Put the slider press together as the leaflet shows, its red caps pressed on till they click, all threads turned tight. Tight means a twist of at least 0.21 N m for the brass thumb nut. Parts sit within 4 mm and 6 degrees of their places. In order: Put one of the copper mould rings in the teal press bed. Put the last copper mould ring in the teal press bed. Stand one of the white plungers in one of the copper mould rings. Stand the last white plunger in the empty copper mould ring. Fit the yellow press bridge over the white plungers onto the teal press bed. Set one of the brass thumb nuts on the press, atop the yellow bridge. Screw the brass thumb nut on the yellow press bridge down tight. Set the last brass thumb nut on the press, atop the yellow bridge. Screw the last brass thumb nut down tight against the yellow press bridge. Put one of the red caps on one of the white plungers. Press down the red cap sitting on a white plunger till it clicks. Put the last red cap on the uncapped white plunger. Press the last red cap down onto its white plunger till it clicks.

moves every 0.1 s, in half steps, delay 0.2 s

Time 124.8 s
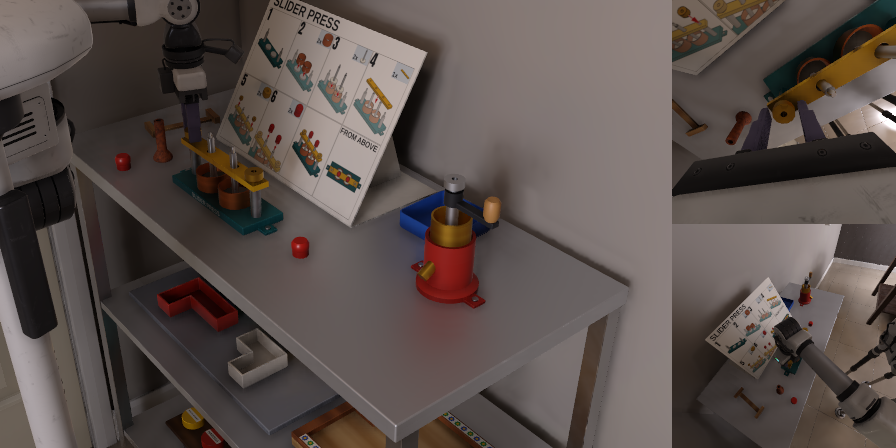C532 R433668592500600500551500414038e346610564

R500502500500388500500e499506502
R500500500500386500500e498502499
R500500500499388502500e499506502
R500500500499388502500e502500501
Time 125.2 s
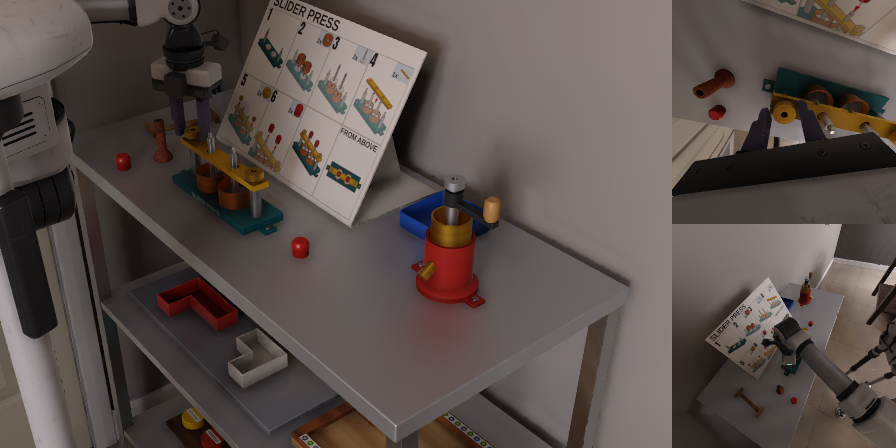C532 R433668592500600500598500479038e346611565

R502500501499388502500e498496499
R500500500499388502500e499504502
R500500500499388502500
R500500500500390500500e502474489
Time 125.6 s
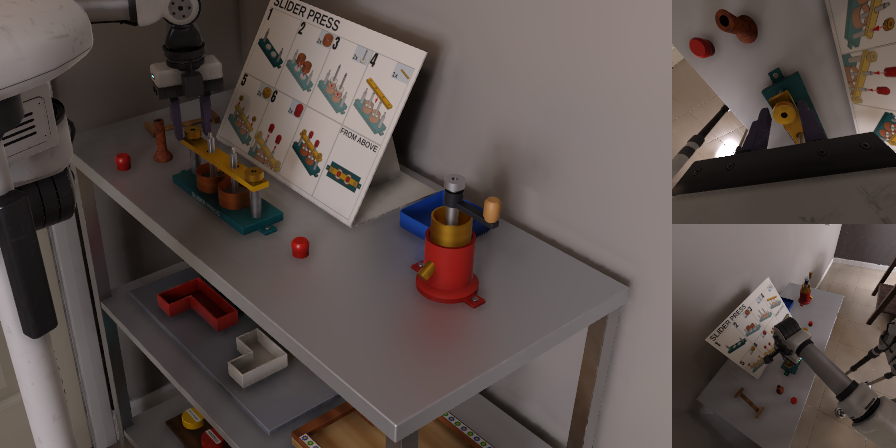C532 R433668592500600500582500558038e346611565

R500498500500408500500e499494497
R500500500499432502483e498514506
R500502500499462502500
R500500500500486500500
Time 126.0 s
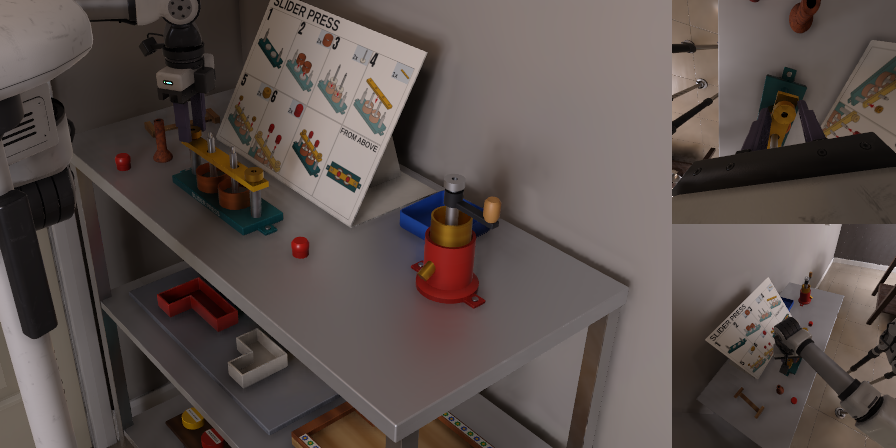C532 R433668592500600500528500596038e346610564

hold
hold
hold
hold
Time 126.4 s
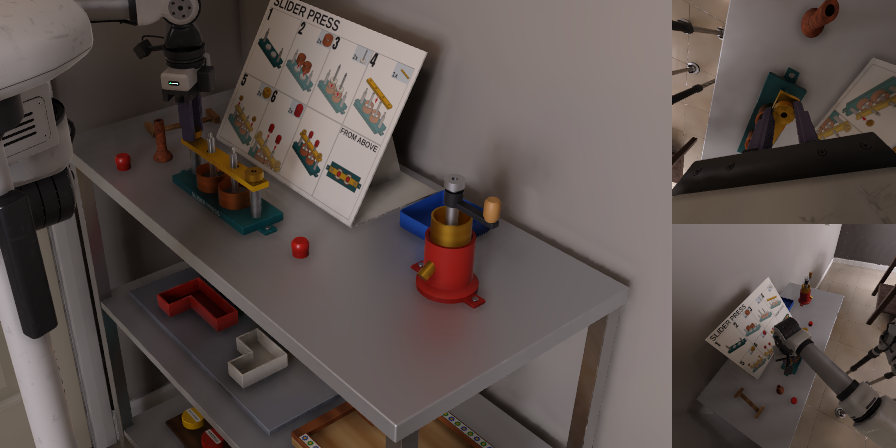C532 R433668592500600500522500598027e346610564

hold
R500500500500534500490
R500500500500572500500
R500500500501596498500
R500500500501606498500
R500500500501610498500e499542513
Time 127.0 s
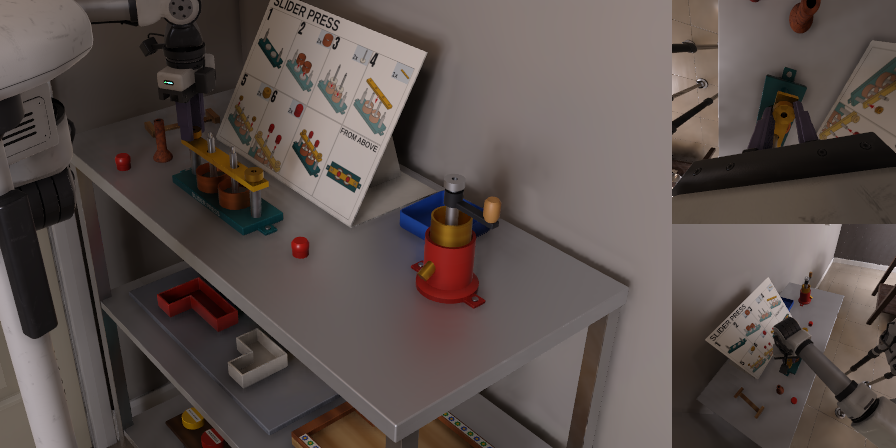C532 R433668592500600500553500585027e346614566

R500500500501612498500
R500500500502612497500
R500500500502612497500
R500500500501612498500
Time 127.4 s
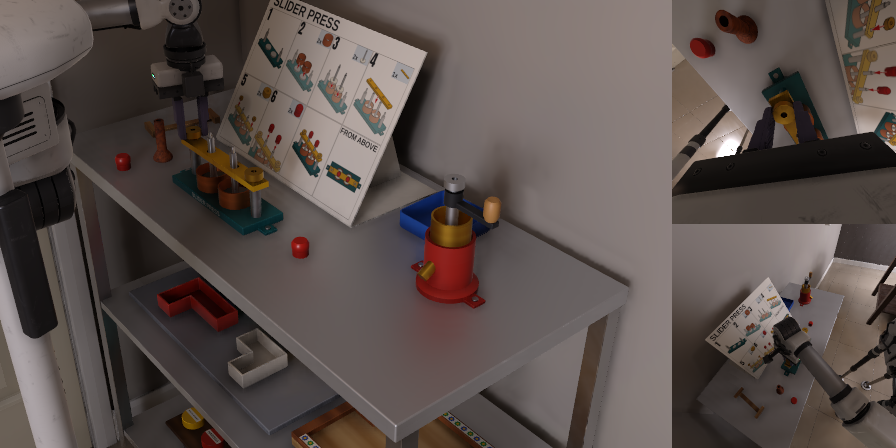C532 R433668592499600500598501520027e346622568

R500500500499612497500e497500498
R500500500499612497500
R498500499499612497500e494508498
R498500499499614497500e493498496
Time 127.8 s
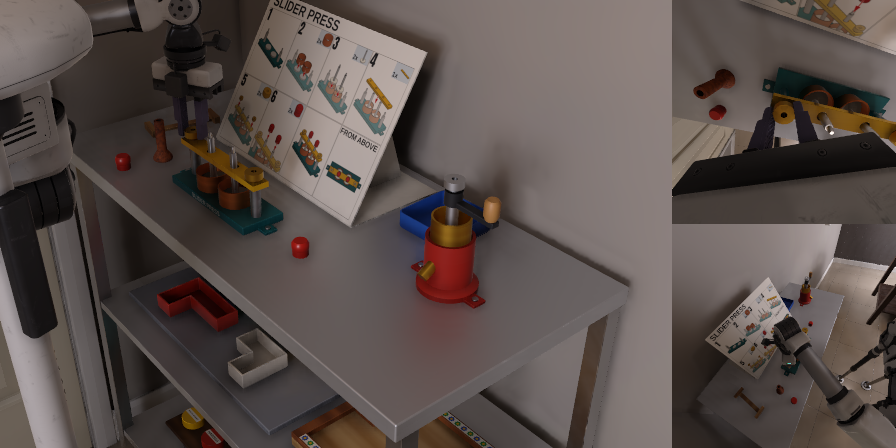C532 R433668592499600500581501442027e346624569

R498500499499612497500
R500500500499612497500e497508501
R500500500499612497500e499492497
R498500499499612497500
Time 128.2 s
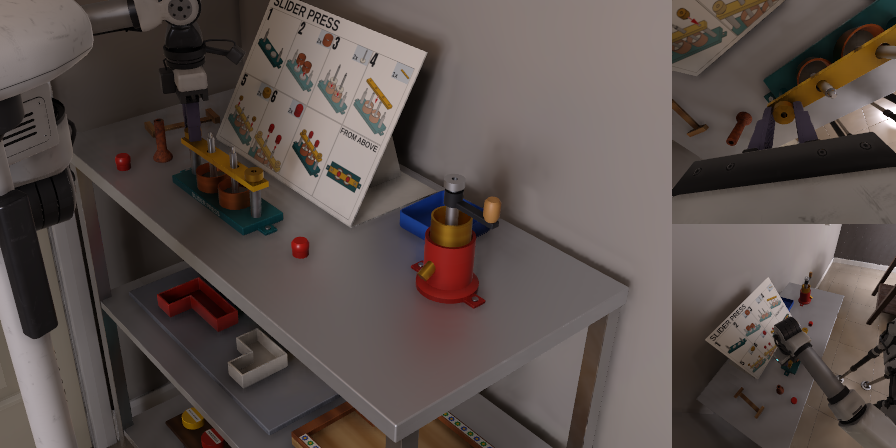C532 R433668592500600500512500401027e346625569

R498500499501612498500e497510501
R498500499501614498500e499492497
R500500500501614498500
R500500500501612498500e497510501
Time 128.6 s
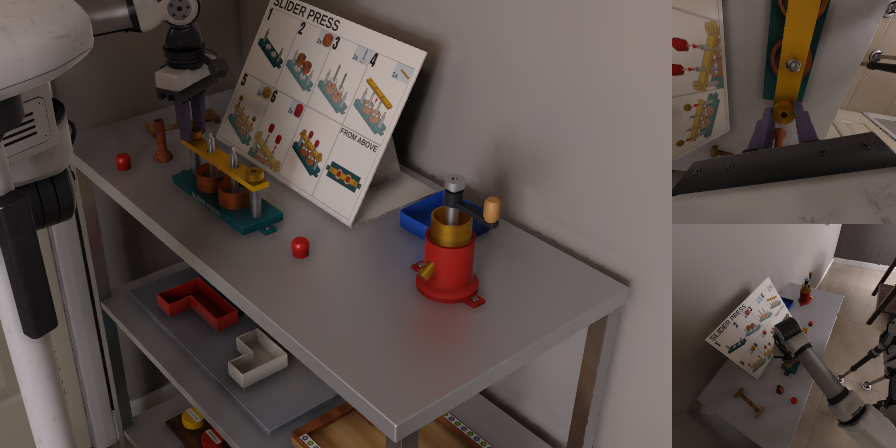C532 R433668592500600500435500424027e346624569

R500500500501612498500e498492496
R500500500501612498500
R499500502501612498500e497508501
R500500500499612497500e495494497
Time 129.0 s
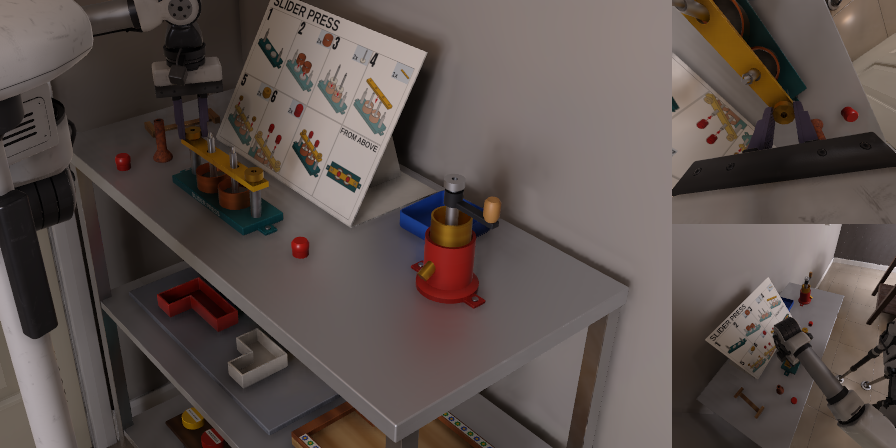C532 R433668592499600500400499497027e346624569

R500500500499608497500
R500500500499592497500
R500500500499570497500
R500500500499538497500
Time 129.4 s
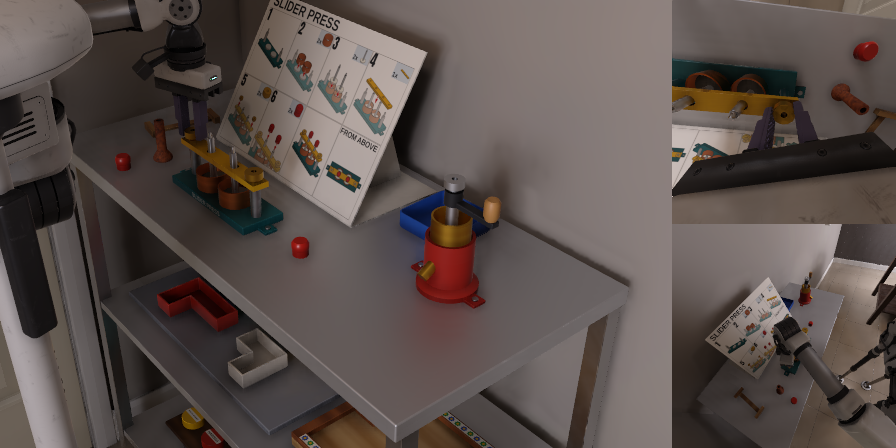C532 R433668592499600500428499569027e347625570

R500500500499514497500
hold
hold
R500500500499500497511
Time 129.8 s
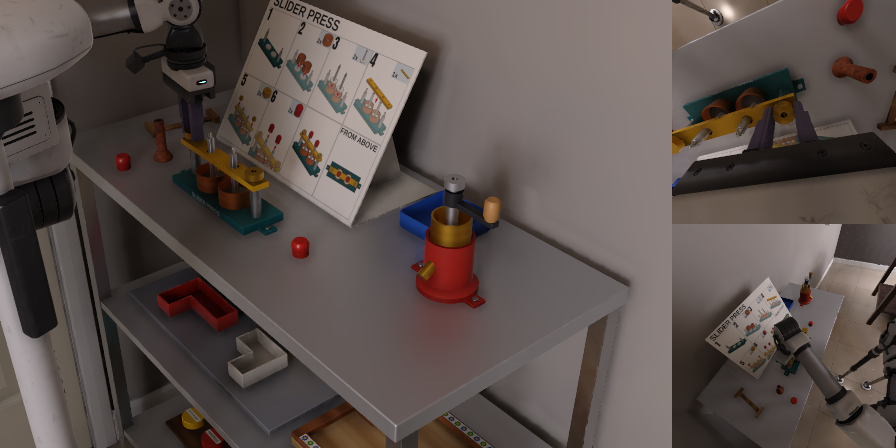C532 R433668592499600500447499585027e347627570

hold
hold
hold
hold
hold
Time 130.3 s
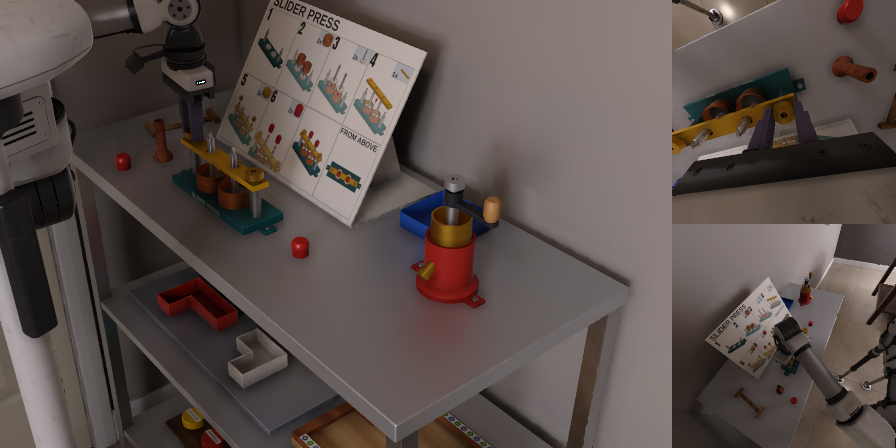C532 R433668592500600500447500585032e346627570

R500500500500494500500
R500500500500464500500
R500500500499432502500e497474493
R500500500499406502500
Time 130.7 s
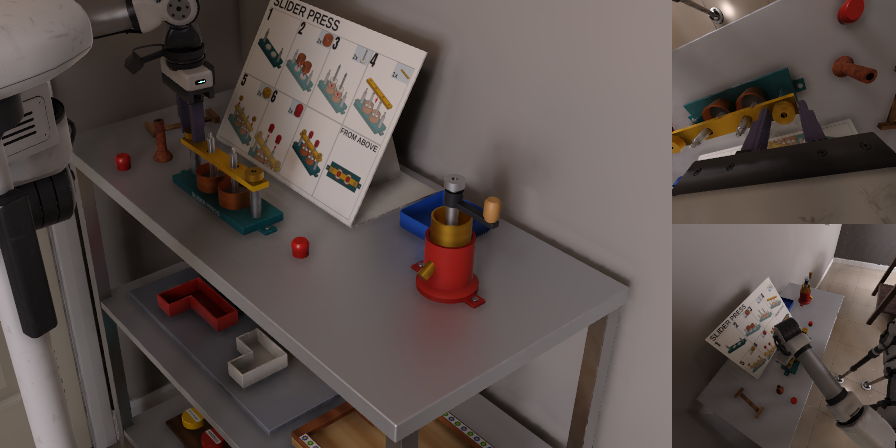C532 R433668592500600500443500582038e346627569

R500498500499394502500
R500500500500388500500
R500500500500386500500
R501500498499386502500
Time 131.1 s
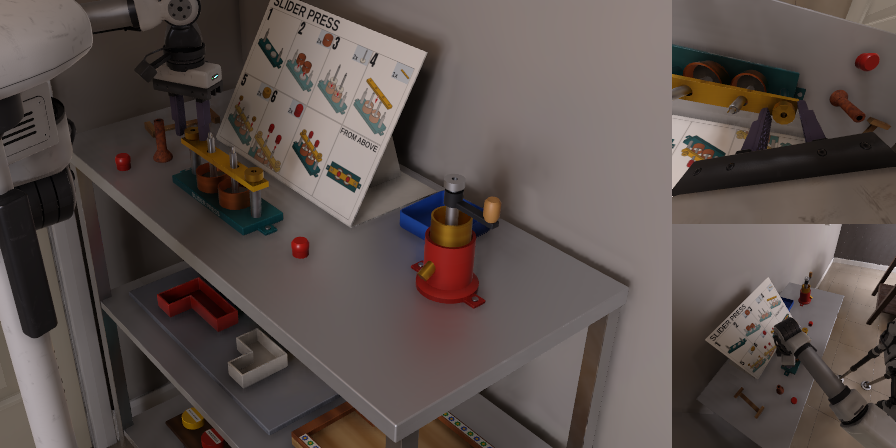C532 R433668592500600500403500526038e346619568

R500500500499388502500
R500500500498388499500
R500500500498386499500e498484492
R500500500499386502500e502490497
